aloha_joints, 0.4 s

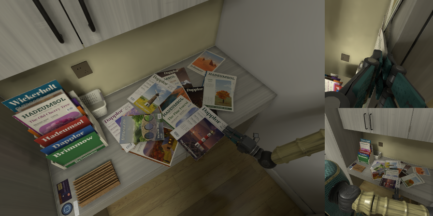R joints 70 70 43 111 101 -68 58, 587 -394 13, 95 30 0, 1 -3 -100, 3. Torso joints 724. Base. Camera 340 66 909, 52 -20 -83, -46 -89 -7
[1.218, 1.220, 0.750, 1.939, 1.756, -1.195, 1.013, 0.03, 0.724, 0.000, 0.000, 0.000]

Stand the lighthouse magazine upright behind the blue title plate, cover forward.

[1.420, 1.319, 0.727, 1.948, 1.586, -0.930, 0.927, 0.00, 0.724, 0.000, 0.000, 0.000]
